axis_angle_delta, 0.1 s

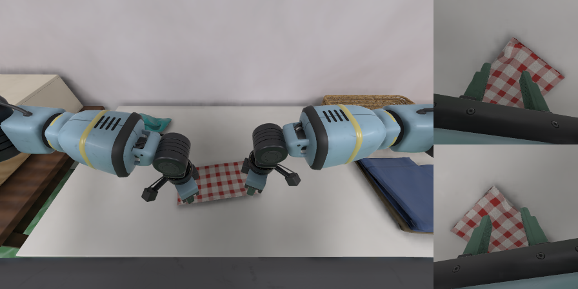R 414 -118 74, 1 0 -100, -93 38 -1, 45. L 390 96 71, 1 1 -100, 85 53 1, 45. Base. Head 0 50. Camera 192 0 544, 64 0 -77, 0 -100 0

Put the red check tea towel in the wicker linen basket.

right position: -0.3 0.4 0.2; rotation: 0.00 0.00 1.00 9.3
left position: 0.0 -0.2 0.2; rotation: 0.00 0.00 -1.00 8.8
